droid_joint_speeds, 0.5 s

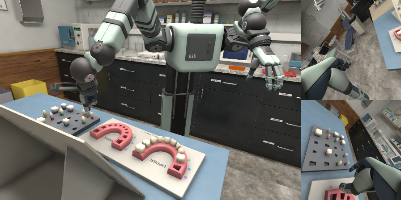R joints 129 22 -27 90 30 -62 120, 324 -514 101, -1 -2 -100, -100 -3 1, 24, tips 12 14 104, 12 65 105, 5 37 62, -8 34 55. L joints 145 10 55 118 54 -2 12, 472 45 230, 0 0 -100, -100 0 0, 81, tips 13 10 103, 18 -89 104, 3 -89 105, -11 -90 102. Torso joints 755. Base. Camera 933 -408 395, -90 19 -39, 20 98 2

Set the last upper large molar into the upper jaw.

[0.04, 0.57, -0.41, -0.41, 0.04, -0.26, -0.05, 0.70, 0.000, 0.000, 0.000, 0.000, 0.000, 0.000, 0.000, 0.000, 0.000, 0.000, 0.000, 0.000, 0.00, 0.00, 0.00, 0.00, 0.00, 0.00, 0.00, 0.00, 0.000, 0.000, 0.000, 0.000, 0.000, 0.000, 0.000, 0.000, 0.000, 0.000, 0.000, 0.000, 0.000, 0.000, 0.000, 0.000]
